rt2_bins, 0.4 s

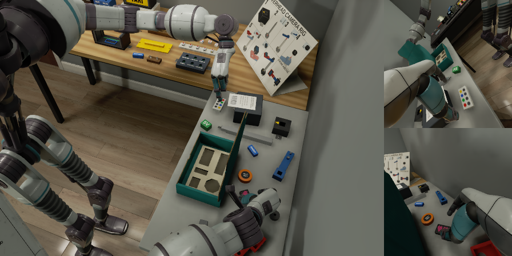R 744 46 74, -30 50 -81, 85 53 2, 26, tips 22 26 153, 22 90 155, 8 54 93. L 546 485 106, 22 -1 -97, 1 100 -1, 60, tips 21 -3 154, 21 -113 155, 8 -54 93. Base. Camera 675 -461 1008, -17 61 -78, 96 27 0

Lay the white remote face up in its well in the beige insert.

0 128 128 128 128 128 128 198 128 128 128 128 128 128 128 128 128 124 125 108 131 126 106 127 128 128 128 128 128 128 128 128 128 128 128 128
